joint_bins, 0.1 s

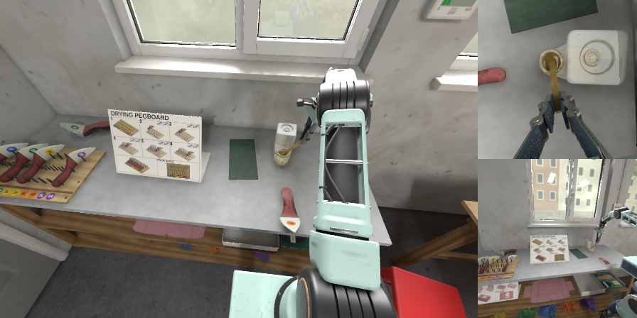R joints 4 64 -17 50 24 73 60, 680 -86 154, -4 14 -99, 99 17 -1, 13. Torso joints 408. Base. Head 6 49. Camera -2 143 762, 66 7 -75, 10 -99 0

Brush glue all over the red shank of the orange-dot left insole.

128 128 128 128 128 128 128 18 128 128 128 128 128 128
